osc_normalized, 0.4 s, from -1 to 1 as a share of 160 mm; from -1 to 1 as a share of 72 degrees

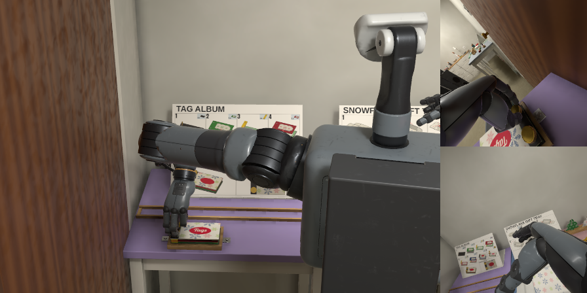R 490 -92 1213, 12 86 -50, 99 -15 -1, 96, tips 17 -13 122, 29 106 123, 6 107 125, -18 107 121. L 390 536 853, 1 1 -100, 100 5 1, 17, tips 18 -31 122, 25 -65 124, 6 -65 123, -13 -40 63. Base. Camera -1015 39 1787, 88 23 -42, 25 -97 -1

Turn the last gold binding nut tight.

[0.000, 0.000, 0.000, 0.000, 0.000, 0.000, -1.00, 0.000, 0.000, 0.000, 0.000, 0.000, 0.000, 0.000, 0.000, 0.000, 0.000, 0.000, 0.000, 0.003, -0.011, -0.004, -0.003, 0.011, -0.656, 0.96, 0.000, 0.000, 0.000, 0.000, 0.000, 0.000, 0.000, 0.000, 0.000, 0.000, 0.000, -0.016, 0.000, 0.000, 0.000]
